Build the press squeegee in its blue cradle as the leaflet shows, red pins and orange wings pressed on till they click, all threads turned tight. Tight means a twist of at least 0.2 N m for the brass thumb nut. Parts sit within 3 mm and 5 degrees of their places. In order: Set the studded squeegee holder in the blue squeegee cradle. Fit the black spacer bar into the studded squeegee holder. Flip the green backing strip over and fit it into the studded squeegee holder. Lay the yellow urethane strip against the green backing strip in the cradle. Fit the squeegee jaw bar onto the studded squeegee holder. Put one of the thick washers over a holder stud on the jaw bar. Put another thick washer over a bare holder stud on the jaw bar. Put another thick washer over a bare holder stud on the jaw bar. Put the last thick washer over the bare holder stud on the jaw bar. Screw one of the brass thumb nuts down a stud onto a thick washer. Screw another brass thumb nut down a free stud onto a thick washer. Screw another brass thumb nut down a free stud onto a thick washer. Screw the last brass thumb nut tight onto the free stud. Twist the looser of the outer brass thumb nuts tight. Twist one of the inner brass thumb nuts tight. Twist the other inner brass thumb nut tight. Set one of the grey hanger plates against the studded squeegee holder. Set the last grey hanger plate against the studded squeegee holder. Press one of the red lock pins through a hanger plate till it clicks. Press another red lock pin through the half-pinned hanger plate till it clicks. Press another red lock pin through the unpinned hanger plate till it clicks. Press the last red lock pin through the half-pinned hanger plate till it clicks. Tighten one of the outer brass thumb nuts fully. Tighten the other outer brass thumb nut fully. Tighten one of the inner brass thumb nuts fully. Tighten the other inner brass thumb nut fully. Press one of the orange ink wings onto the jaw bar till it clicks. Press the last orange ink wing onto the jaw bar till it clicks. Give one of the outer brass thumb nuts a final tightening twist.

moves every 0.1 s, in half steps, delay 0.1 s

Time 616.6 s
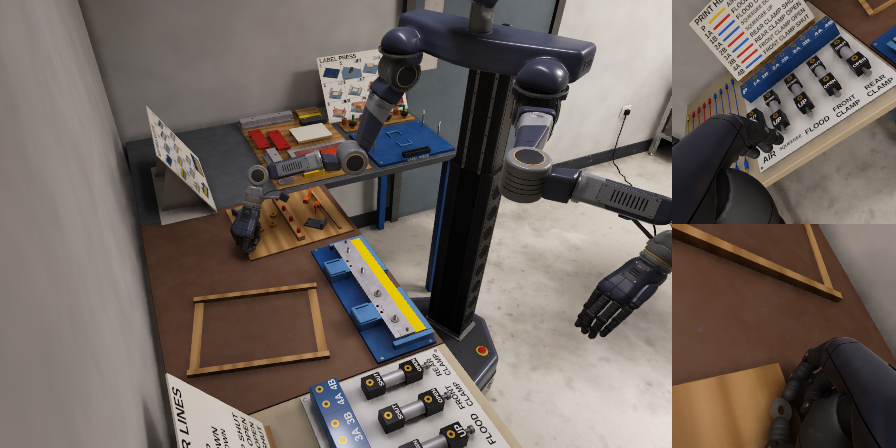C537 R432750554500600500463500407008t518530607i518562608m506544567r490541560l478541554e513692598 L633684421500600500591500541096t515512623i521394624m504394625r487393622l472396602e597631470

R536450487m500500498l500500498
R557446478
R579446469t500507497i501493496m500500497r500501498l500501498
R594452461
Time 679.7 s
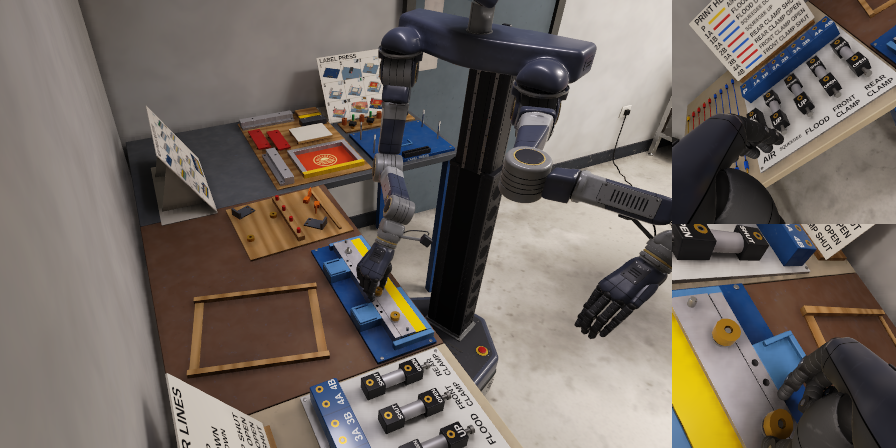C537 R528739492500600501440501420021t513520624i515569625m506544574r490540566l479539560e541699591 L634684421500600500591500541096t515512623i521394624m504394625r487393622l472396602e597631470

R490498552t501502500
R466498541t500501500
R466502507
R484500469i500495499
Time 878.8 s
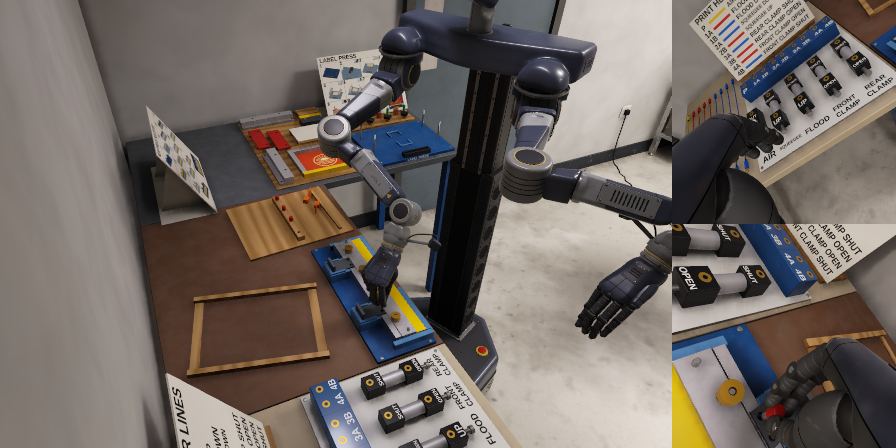C537 R530732479500600500440500420003t514537624i525555626m506555625r490543556l478542551e499654560 L634684421500600500591500541096t515512623i521394624m504394625r487393622l472396602e597631470

hold
R499500502
R499504502
R499508502
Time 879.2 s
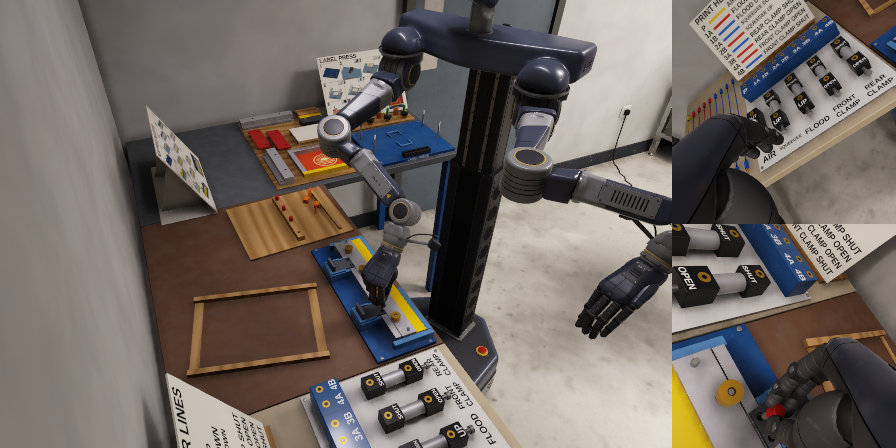C537 R529732479500600500440500420003t515537624i524555626m506555625r490543556l478542551e499654560 L634684421500600500591500541096t515512623i521394624m504394625r487393622l472396602e597631470

R499510502
R501510503
R501510503
R501510504
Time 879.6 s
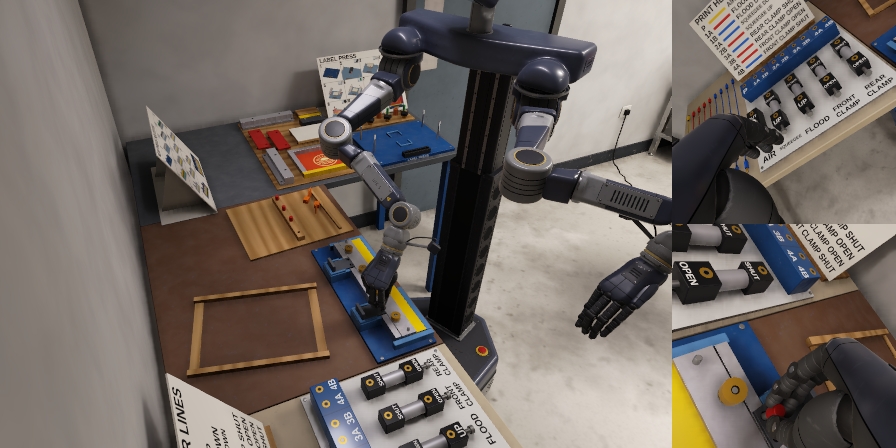C537 R530734479500600500440500420003t515537624i524555626m506555625r490543556l478542551e500656560 L634684421500600500591500541096t515512623i521394624m504394625r487393622l472396602e597631470

R499508504
hold
R499500502
hold
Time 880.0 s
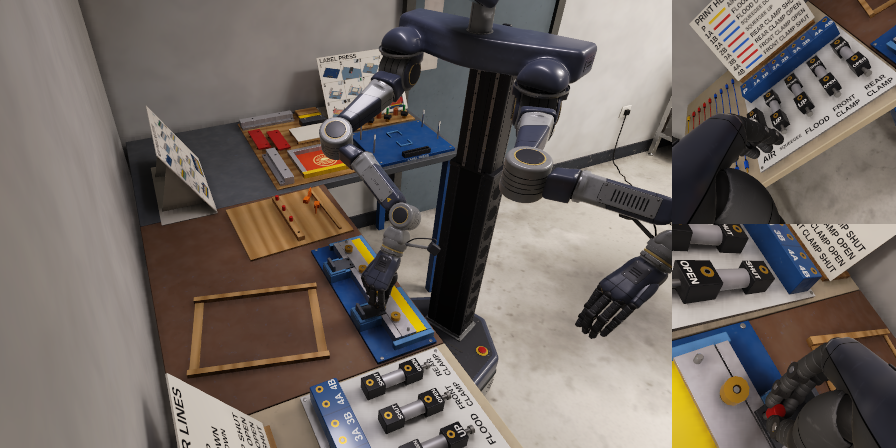C537 R530735479500600500440500420003t515537624i524555626m506555625r490543556l478542551e500656560 L634684422500600500591500541096t515512623i521394624m504394625r487393622l472396602e597631470

R499500504
hold
hold
hold
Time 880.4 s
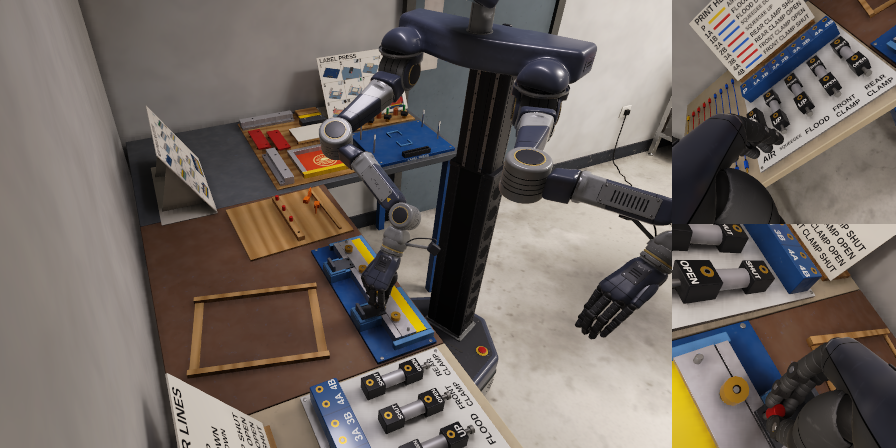C537 R529735479500600500440500420003t515537624i524555626m506555625r490543556l478542551e500656560 L634684421500600500591500541096t515512623i521394624m504394625r487393622l472396602e597631470

R501506504
R502512507t505522491i496484493m499492496
R502518507t505524490m499491496
R502520507
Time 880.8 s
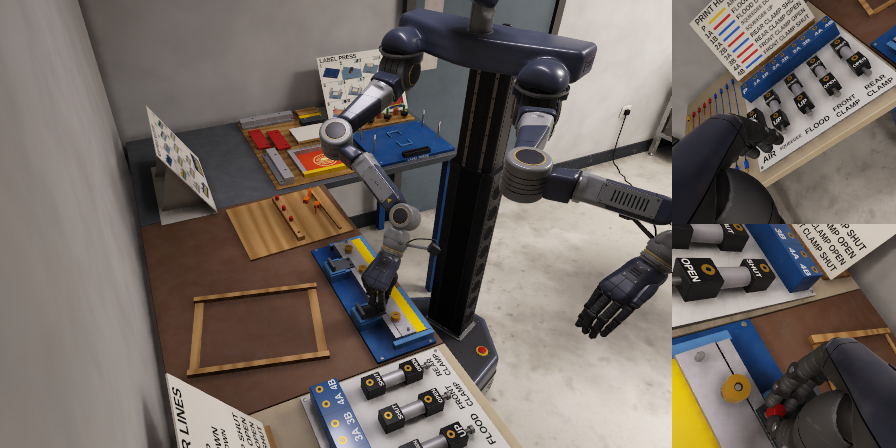C537 R530736479500600500440500420002t515538624i525555626m506555625r490543556l478542551e500657561 L634684421500600500591500541096t515512623i521394624m504394625r487393622l472396602e597631470

R504522508i495483492
R503526510502500501500
R505530510t503523490i497486494m500490494
R505528510
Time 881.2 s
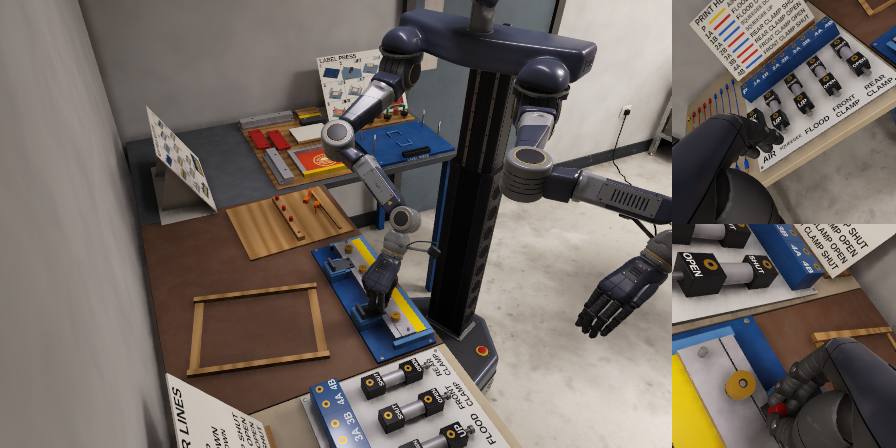C537 R530738479499600499440499420002t517539623i522557626m505554624r490543556l478542551e501658561 L634684422500600500591500541096t515512623i521394624m504394625r487393622l472396602e597631470

R504528512
hold
hold
hold
R504516508
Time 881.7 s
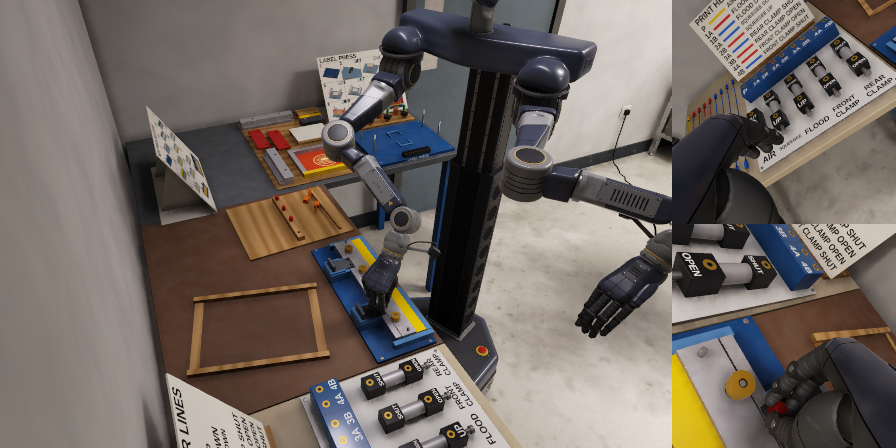C537 R530738480499600498440498420000t518539623i525556626m506553623r490543556l478542551e502659561 L634684422500600500591500541096t515512623i521394624m504394625r487393622l472396602e597631470

R501508504t500517493i497489496m500493497
R499502502t500505498i499496499m500498499
R499498502t500499500i500501500m500501500
R499498502t500498500i500502500m500502500
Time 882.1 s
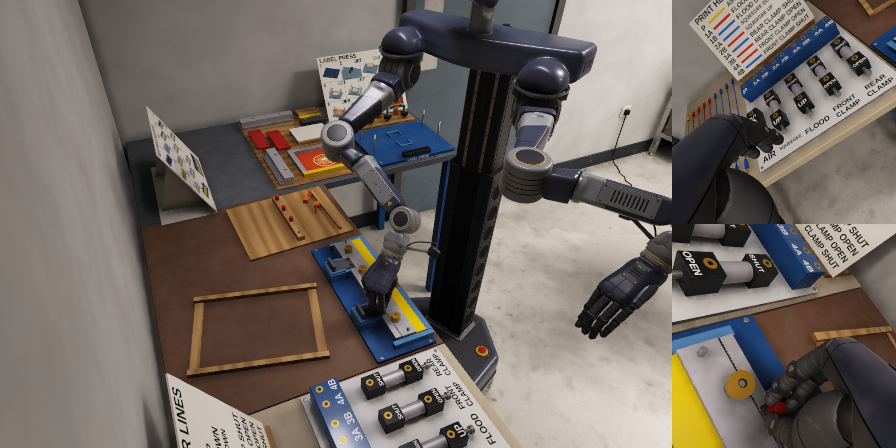C537 R530738480500600500440500420002t518538623i526557626m506554624r490543556l478542551e501659561 L634684421500600500591500542096t515512623i521394624m504394625r487393622l472396602e597631470

Rt500497500i500503500m500503500
Rt500497500i500504500m500504500
Rt498492500i500508499m500509501r500498504l501498502
Rt498494500i498506499m500510501r500499504l501497503
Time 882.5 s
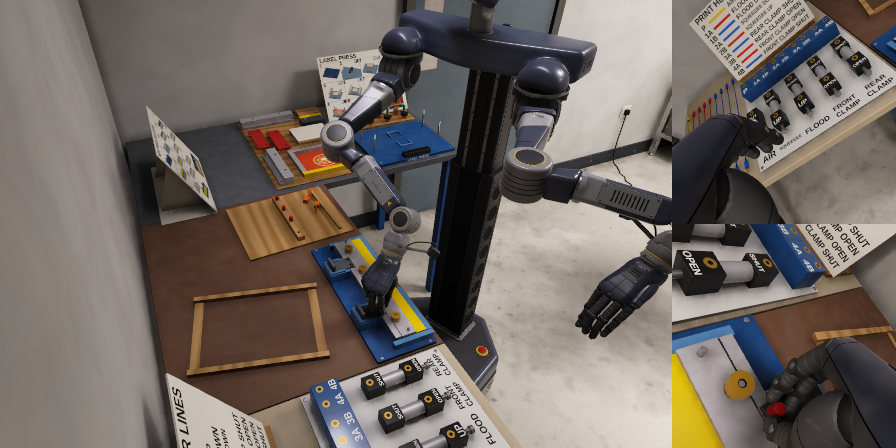C537 R530738480500600500440500420008t518535623i526560626m506556624r490543556l478542551e501659561 L634684421500600500591500541096t515512623i521394624m504394625r487393622l472396602e597631470

Rt498496501i498503500m500506502r500498507l500499504
R499494502t499498501i499501500m500503501l500499503
R499480504r500500504e495486496
R496468511500504500500t499499500r500500502l500500502e487480500
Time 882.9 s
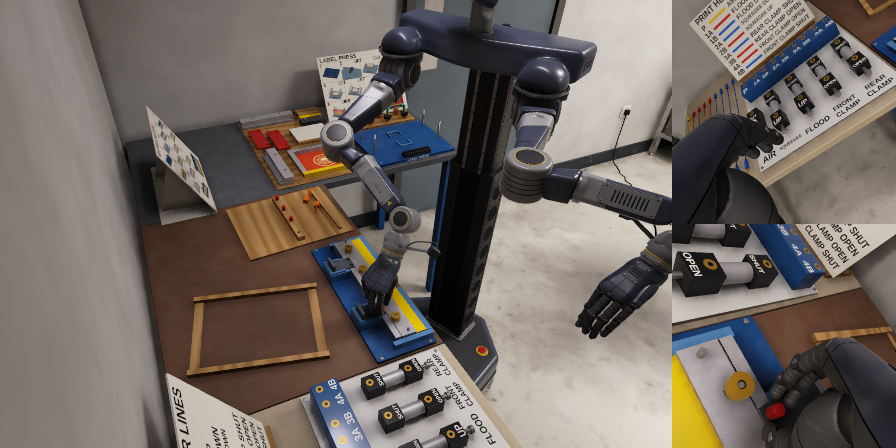C537 R530737479500600500440500420022t516529624i524565625m506565625r490540563l478539555e501658561 L634684421500600500591500541096t515512623i521394624m504394625r487393622l472396602e597631470

R482472534500512500500r500500502l500500502e478488515
R465480557500522500500e467498533
R450486582500534500500r500500502l500500502e459506549
R440490596500540500500e458508559
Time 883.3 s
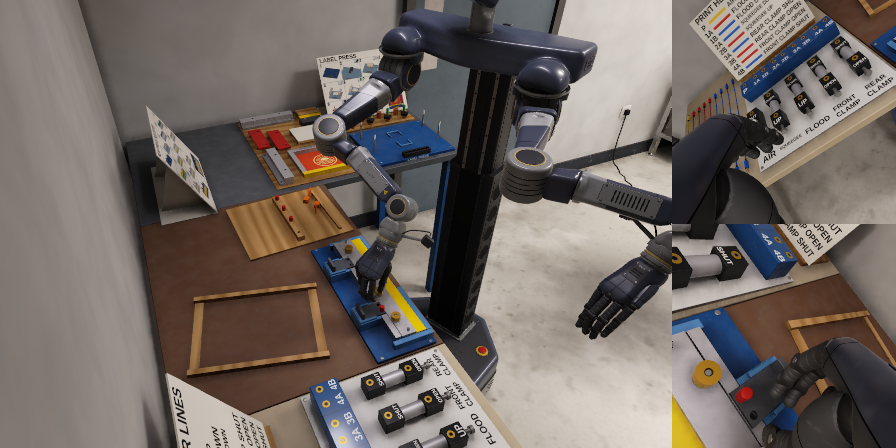C537 R524731488500600500431500428023t515528624i524566625m506566625r490541565l478539557e496656565 L634684421500600501591500541096t515512623i521394624m504394625r487393622l472396602e597631470

R436492602500542500500l501500502e459508566
R435494604500542500500e463508569
R437494605502544501500e466510573
R435494604502544501500e471508577
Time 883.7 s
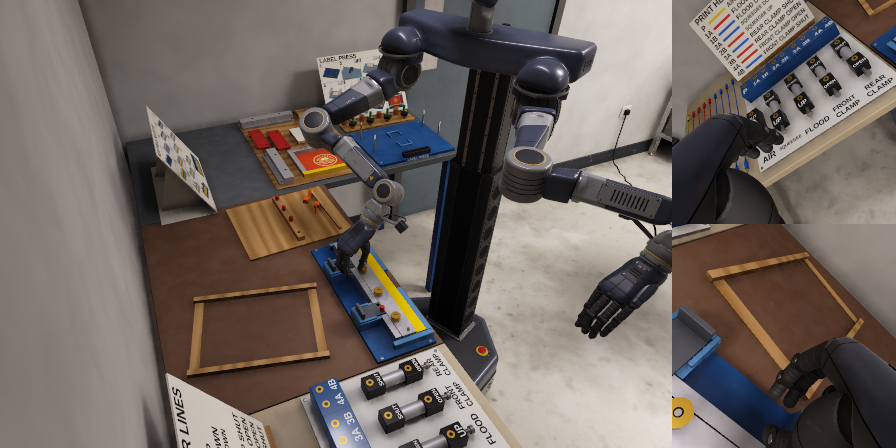C537 R510730510500600499411499454023t515528624i524566625m506566625r490541566l479539559e486657579 L634684421500600500591500541096t515512623i521394624m504394625r487393622l472396602e597631470

R435496606502544501500e476506580
R435498606500544500500e479504584
R435498606500544500500e484502586
R433496605502544501500e488498587
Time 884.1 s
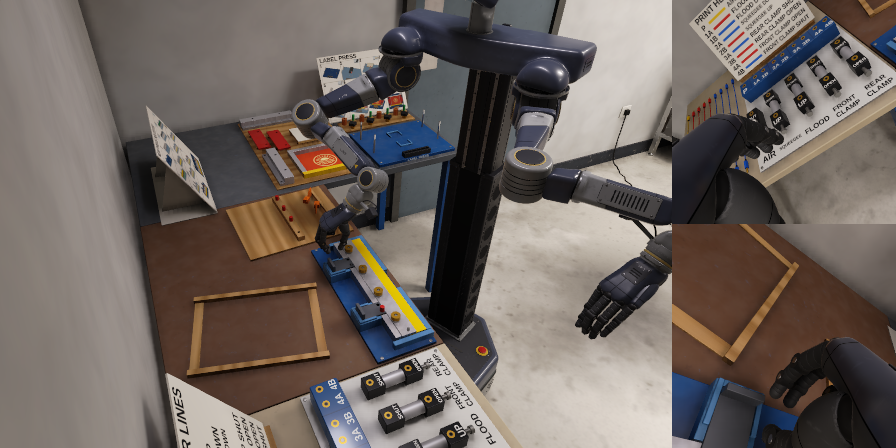C537 R496729533500600499401500486023t515528624i524566625m506566625r490541566l479539560e481659598 L634684421500600501591500541096t515512623i521394624m504394625r487393622l472396602e597631470

R435498604503544499500e494496587
R435500604501544498500e501494587
R435500604500544500500e505490587
R433500604502544501500e510490584
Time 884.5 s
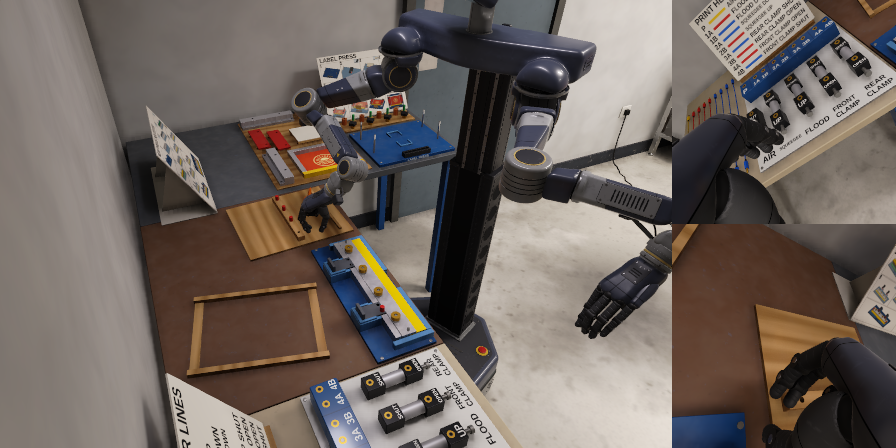C537 R481729555500600499402500519023t515528624i524566625m506566625r490541566l479539560e479658618 L634684421500600500591500541096t515512623i521394624m504394625r487393622l472396602e597631470

R436500602502542501500e516490580
R438502601502542501500e519488573
R444506591500538500500e520490558
R452510574500530500500
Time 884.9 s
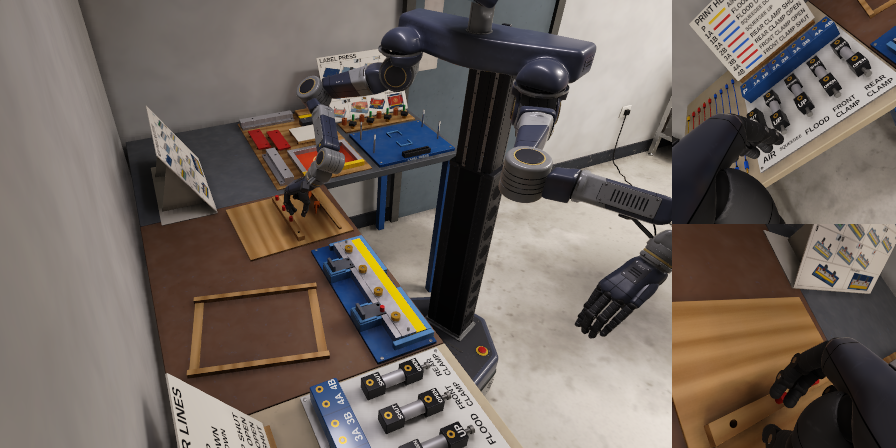C537 R467729578500600500413500550023t515528624i524566625m506566625r490541566l479539560e483655637 L634684422500600500591500541096t515512623i521394624m504394625r487393622l472396602e597631470

R471518545502518501500
R489524519501508503500
R498518506499504502500
R501506503
